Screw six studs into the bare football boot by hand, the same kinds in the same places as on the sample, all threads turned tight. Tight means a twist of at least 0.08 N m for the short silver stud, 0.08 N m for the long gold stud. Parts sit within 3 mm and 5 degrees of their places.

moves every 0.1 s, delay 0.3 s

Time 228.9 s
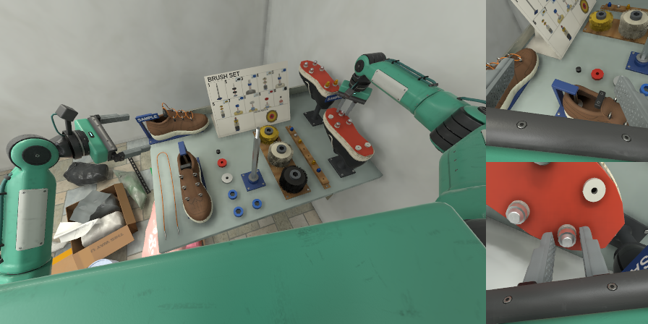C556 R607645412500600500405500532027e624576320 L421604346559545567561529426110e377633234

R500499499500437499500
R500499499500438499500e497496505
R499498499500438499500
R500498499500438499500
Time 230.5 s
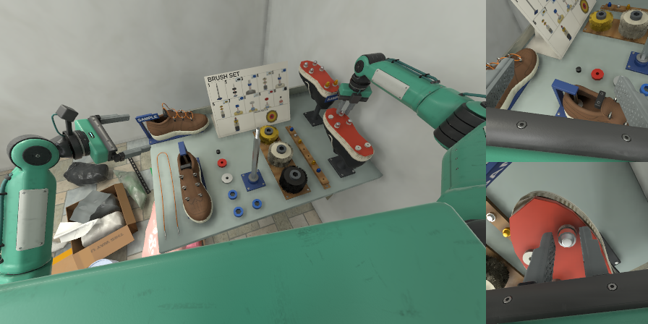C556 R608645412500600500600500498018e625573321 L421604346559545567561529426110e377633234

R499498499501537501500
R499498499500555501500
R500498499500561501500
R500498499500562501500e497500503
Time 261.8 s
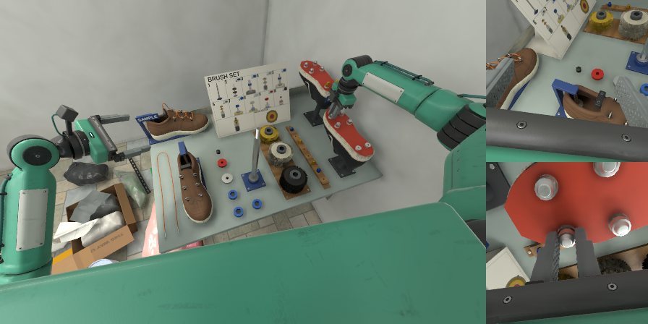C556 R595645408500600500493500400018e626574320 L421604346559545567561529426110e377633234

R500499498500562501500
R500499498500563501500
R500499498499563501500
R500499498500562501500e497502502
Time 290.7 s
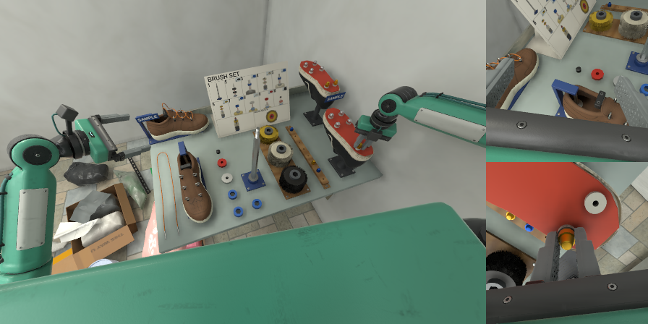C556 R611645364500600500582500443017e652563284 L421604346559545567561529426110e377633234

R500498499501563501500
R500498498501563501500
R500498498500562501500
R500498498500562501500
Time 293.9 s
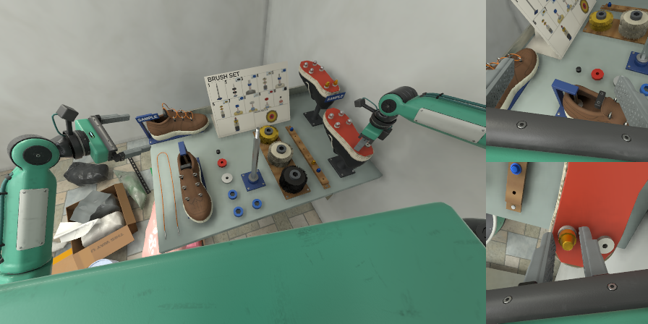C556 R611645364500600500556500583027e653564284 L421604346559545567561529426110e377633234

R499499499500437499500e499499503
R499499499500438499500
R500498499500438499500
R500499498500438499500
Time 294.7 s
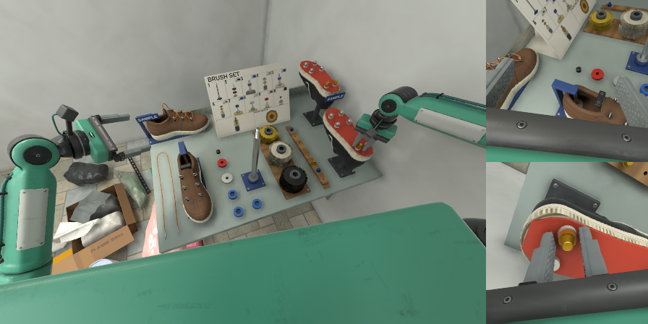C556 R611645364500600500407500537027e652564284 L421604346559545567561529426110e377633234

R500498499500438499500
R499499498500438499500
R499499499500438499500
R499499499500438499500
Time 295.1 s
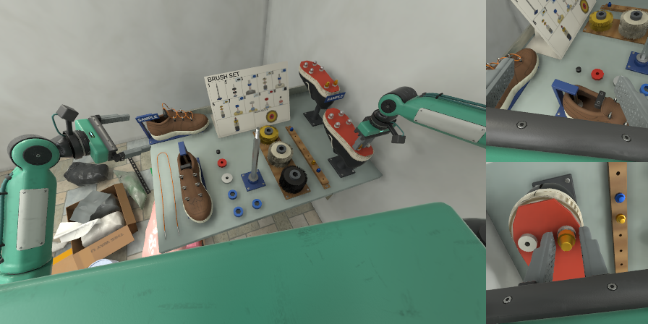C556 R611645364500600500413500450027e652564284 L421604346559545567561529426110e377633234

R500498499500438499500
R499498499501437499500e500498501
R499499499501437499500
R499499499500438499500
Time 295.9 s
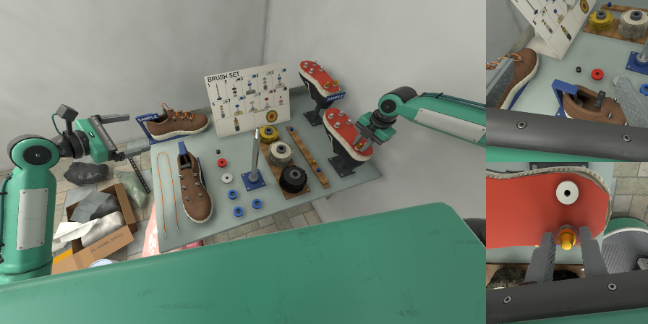C556 R611645364500600500568500427027e652563284 L421604346559545567561529426110e377633234

R499498499500442499473
R499498499500462500500
R499499498500485500500
hold
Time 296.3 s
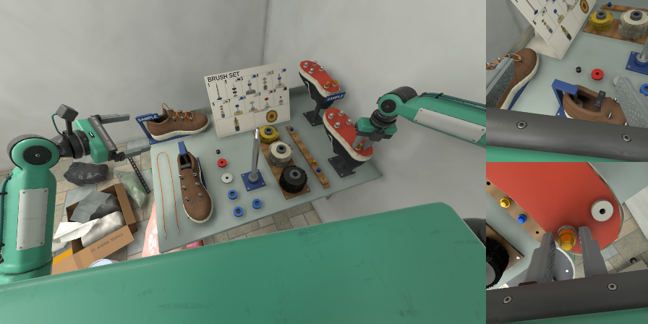C556 R611646364500600500600500507025e652563284 L421604346559545567561529426110e377633234

R499499498500504500500
R499499498500525500500
R499499498500548501500
R499499498500560501500
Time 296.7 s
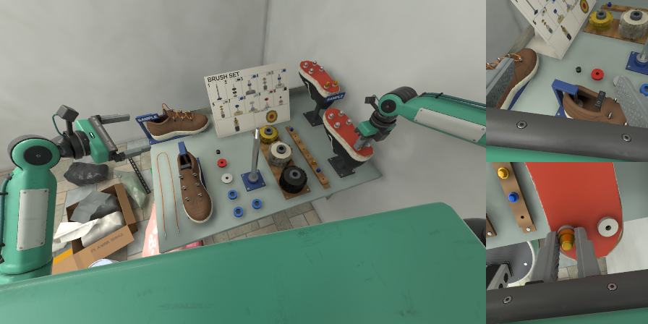C556 R611645364500600500596500529018e652563284 L421604346559545567561529426110e377633234

R499499498500562501500
R499499498500563501500
R499499498500563501500
R499499498500563501500
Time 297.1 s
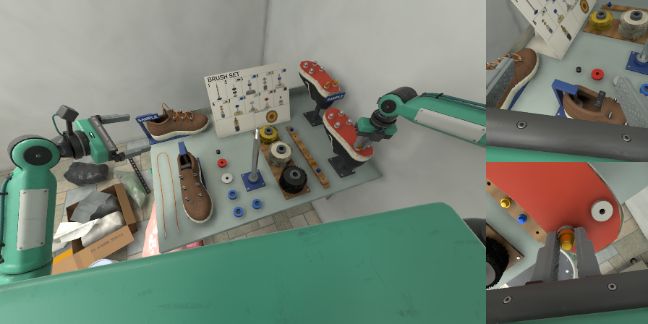C556 R611645364500600500593500464018e652563284 L421604346559545567561529426110e377633234

R499499498500563502500e499499503
R499499498500563502500
R499499498500562501500
R499499498500562500500
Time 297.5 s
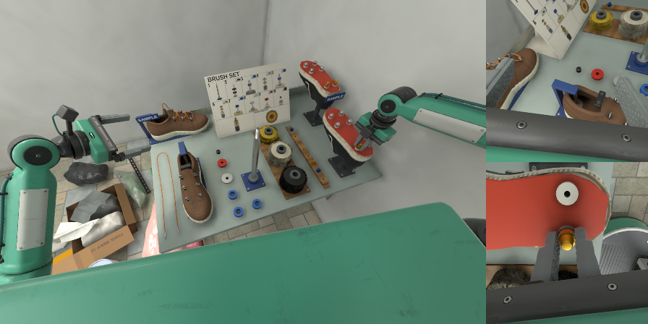C556 R611645364501600500529500404018e652564284 L421604346559545567561529426110e377633234

R499499498500562501500
R499499498500563501500
R499499498500563501500
R499499498500562501500
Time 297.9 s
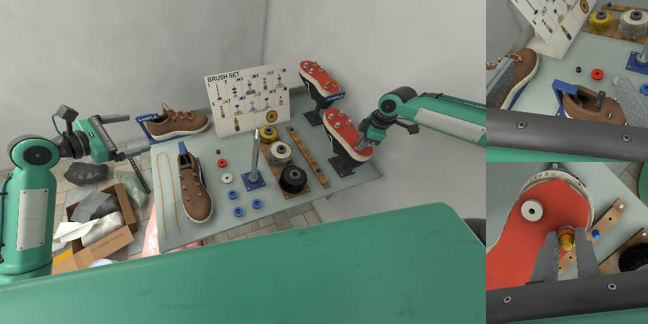C556 R611645364500600500444500417018e652564284 L421604346559545567561529426110e377633234

R499499498500562501500e499499503
R499499498500562501500
R499499498500563502500
R499499498500563502500
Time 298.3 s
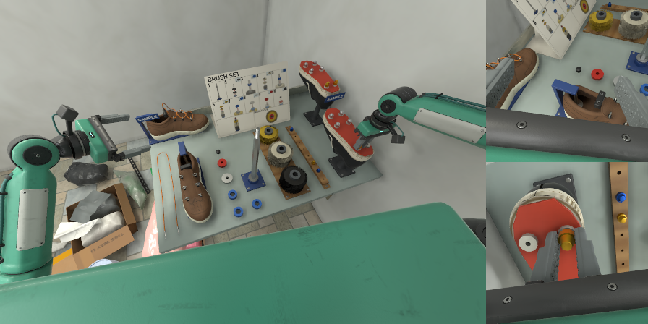C556 R611645364501600500400501492018e652564284 L421604346559545567561529426110e377633234

R499499498500562501500
R499499498500562501500
R499499498501562501500
R499499498501563501500
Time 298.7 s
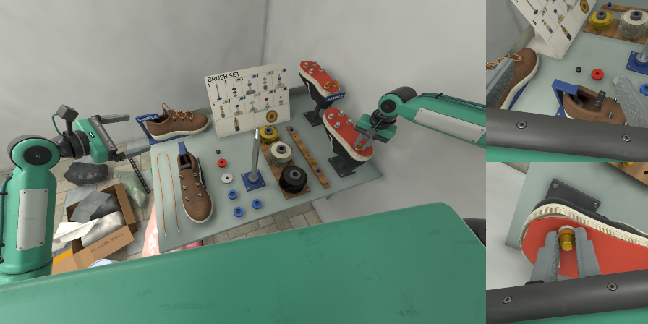C556 R611645364500600500432500574018e652564284 L421604346559545567561529426110e377633234

R499499498501563501500e500498501
R499499498500562501500
R499499498500558501500
R499499498500537501500
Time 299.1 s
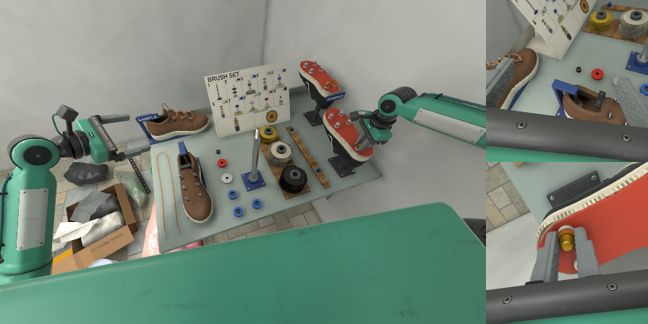C556 R611646364500600500515500599018e652564284 L421604346559545567561529426110e377633234

R499499498500515501500
hold
R499499498500500500500
hold
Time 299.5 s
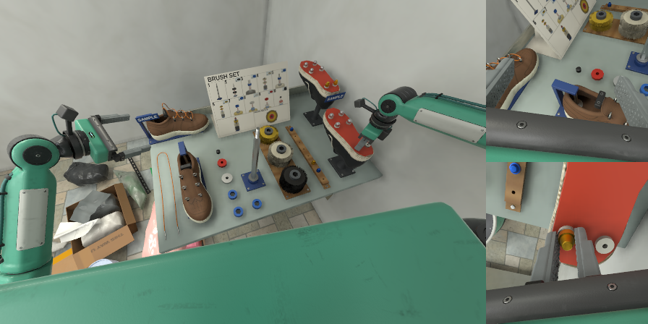C556 R611645364500600500573500569018e652564284 L421604346559545567561529426110e377633234

R499499498500499500510
R499499498500499500509
hold
R500498500
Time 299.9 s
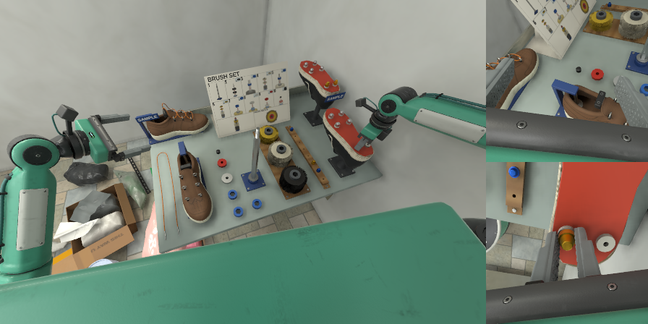C556 R611645364500600500574500568021e652564284 L421604346559545567561529426110e377633234

R500498500500496500500
R499499499500478500500
R499499499500457499500
R499499499500446499500
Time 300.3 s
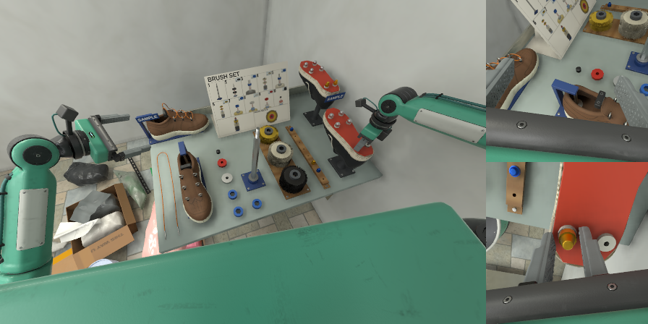C556 R611645364500600500572500570027e652564284 L421604346559545567561529426110e377633234

R499498499500444499500
R500499499500444499500
R500499499500444500500
R500499499500444500500e499498503
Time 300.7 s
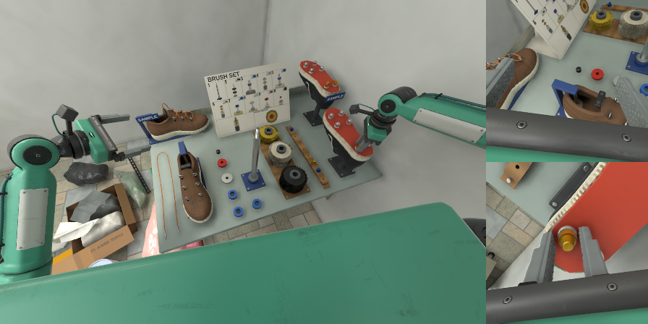C556 R611645364500600500511500599027e652564284 L421604346559545567561529426110e377633234

R499498499500444499500
R499498499500444499500
R499499498500444499500
R500499499500444499500
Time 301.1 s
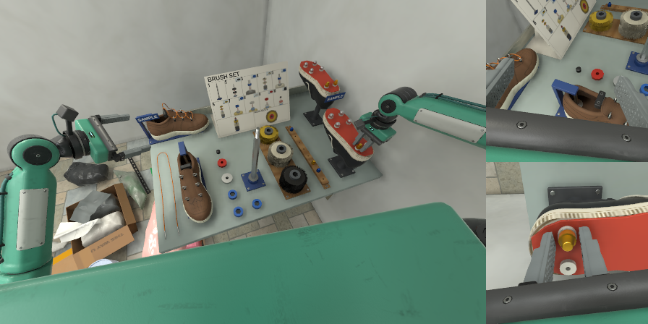C556 R611646364500600500436500577027e652564284 L421604346559545567561529426110e377633234

R500499499500448499473
R499499499500467500500
R499499498500487500500
hold
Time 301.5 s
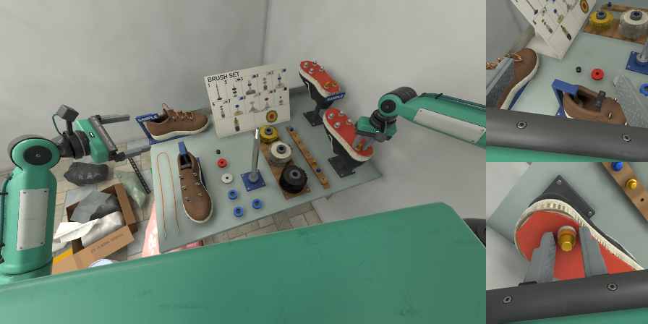C556 R611646364500600500400500509023e652564284 L421604346559545567561529426110e377633234

R499499498500503500500
R499499499500522500500
R499499499500543501500
R499499499500554501500
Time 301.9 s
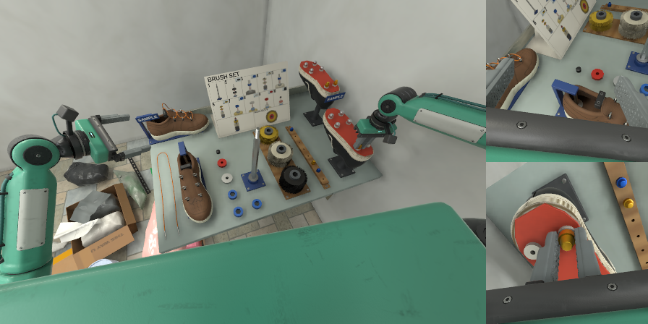C556 R611646364500600500400500498018e652564284 L421604346559545567561529426110e377633234

R499499499500556501500e499499503
R499499499500556501500
R499499499501556501500
R499499499501556501500
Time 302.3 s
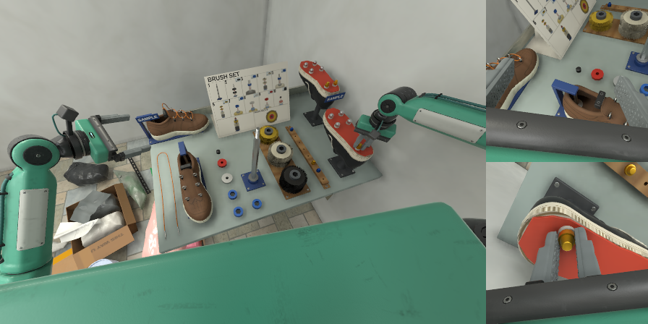C556 R611646364500600500422500563018e652564284 L421604346559545567561529426110e377633234

R499499499501556501500
R499499499500556501500
R499499499500556501500
R500499498500557501500
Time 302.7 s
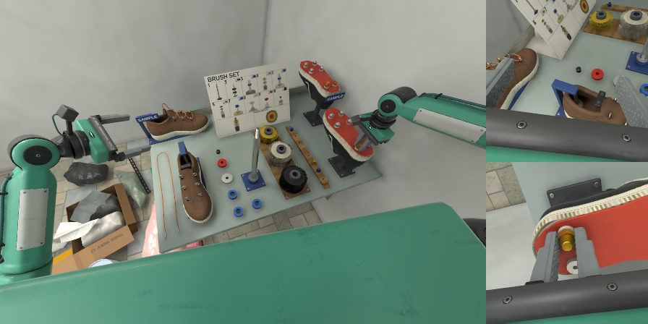C556 R611646364500600500491500600018e652564284 L421604346559545567561529426110e377633234

R500499498501554500500e500498501
R500499498500534500500
R499499498500513500500
R499498499500503500500
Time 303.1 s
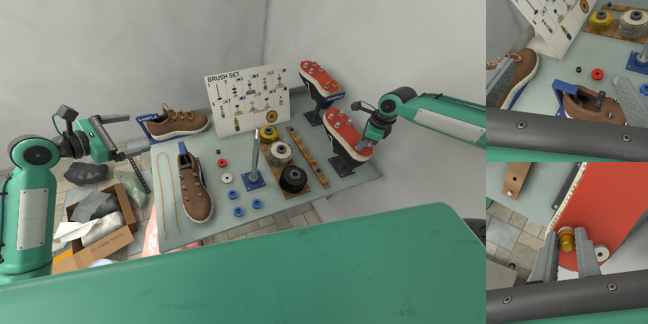C556 R611646364500600500565500576018e652564284 L421604346559545567561529426110e377633234

hold
hold
R499498499500500500510
R499498499500500500509
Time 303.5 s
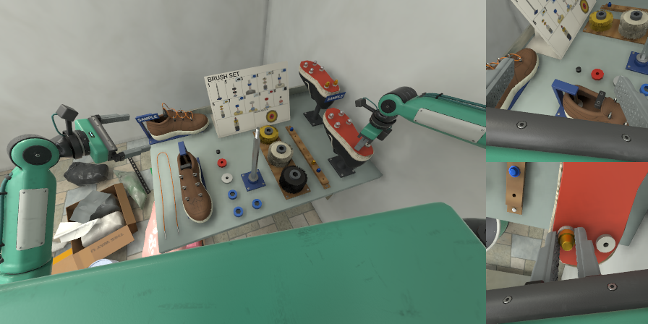C556 R611645364500600500573500568018e652564284 L421604346559545567561529426110e377633234

hold
hold
R500497498
R500485498
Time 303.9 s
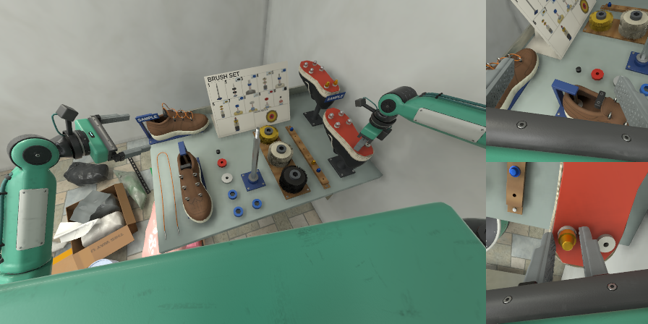C556 R611645364500600500573500568027e652564284 L421604346559545567561529426110e377633234

R498473498500498500500
R492476497500487500500
R484488494500475500500
R474496490500469500500
R464499487500468499500
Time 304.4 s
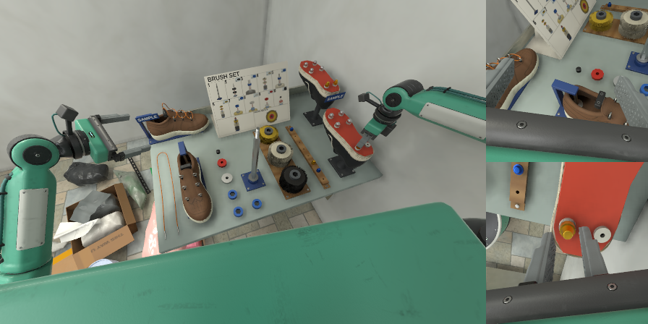C556 R610638364500600500568500573027e653562283 L421604346559545567561529426110e377633234

R459501488500468499500
R458504491500468500500
R465510499500468500500
R474518506500468500500e488512522
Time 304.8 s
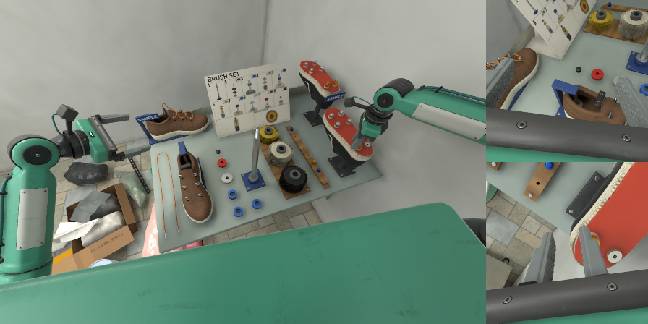C556 R597637360500600500529500596027e652564286 L421604346559545567561529426110e377633234

R484531512500468500500
R491542515500470500500
R494550515500481500500
R494552515
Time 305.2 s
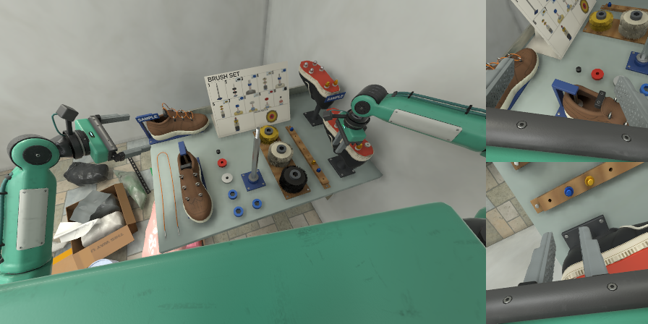C556 R586645362500600500482500598027e647569294 L421604346559545567561529426110e377633234

R494549515
R494542515501500500500
R496531512e485515514
R497520508e489508511
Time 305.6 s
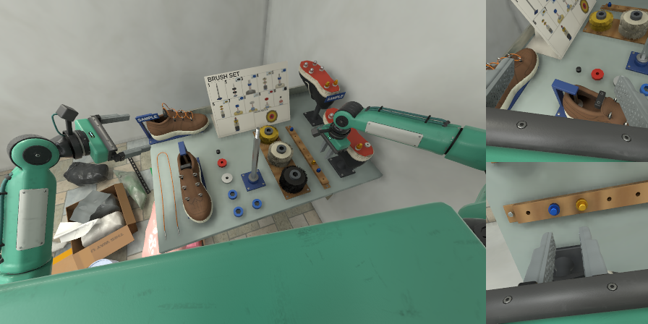C556 R583667368500600499466501594027e640579301 L421604346559545567561529426110e377633234

R498508504e494504506
hold
hold
hold
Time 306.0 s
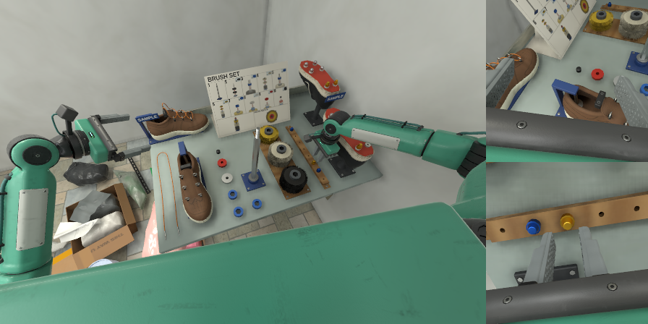C556 R581676372500600500466500594027e636584305 L421604346559545567561529426110e377633234

R499509498
R499518498
R499520498
R500516499
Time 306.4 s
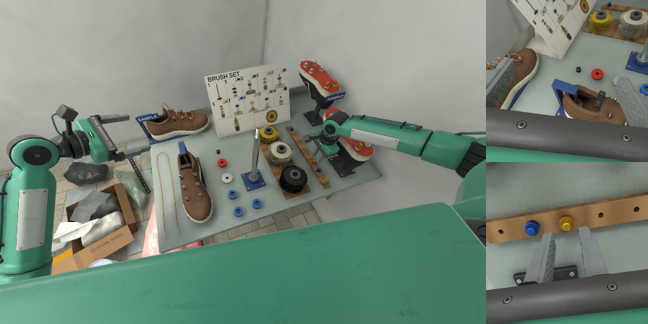C556 R581678372500600500466500594027e636584306 L421604346559545567561529426110e377633234

R500511499
R500507499
hold
R499501499500500500473
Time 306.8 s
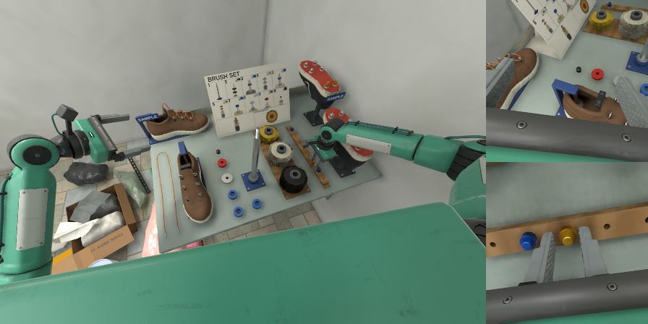C556 R581685372500600500466500594027e633588306 L421604346559545567561529426110e377633234

hold
hold
hold
hold
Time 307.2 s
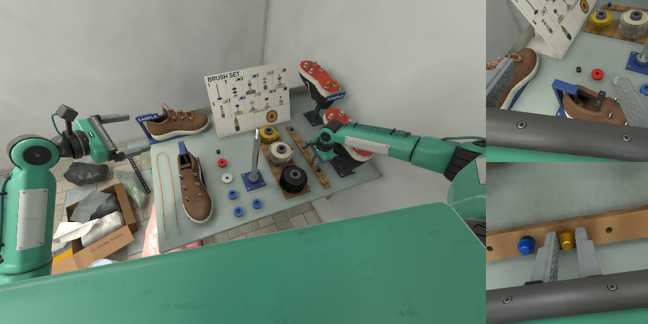C556 R581686372500600500466500594017e633588306 L421604346559545567561529426110e377633234

hold
R500494499
R500488499
R500477499
R500468498
R500459497
R501454495e511480495
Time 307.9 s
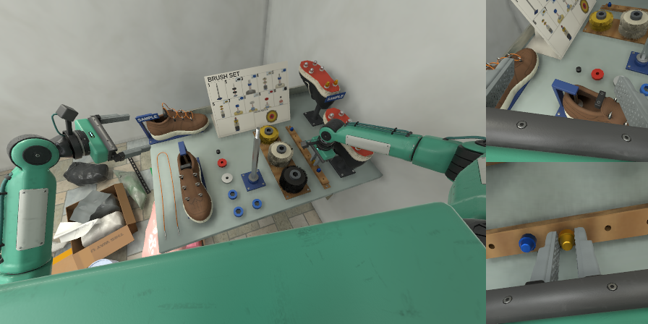C556 R581683372500600500466500594017e634586306 L421604346559545567561529426110e377633234

R502451493e512477494
R502451489500496500500
R503452488500477500500
R504453487499457499500
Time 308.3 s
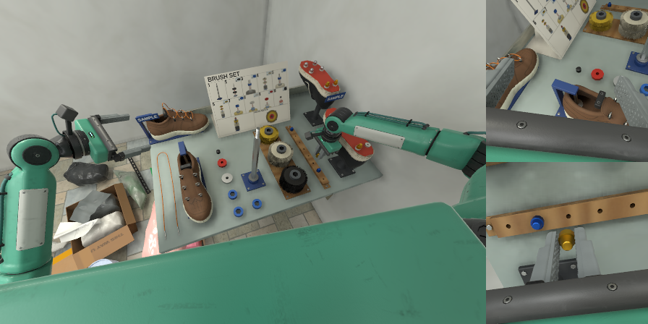C556 R581666371500600500466500594017e640578303 L421604346559545567561529426110e377633234

R507455488500446499500
R509461488500443499500
R513472489500443499500
R516481491499443499500
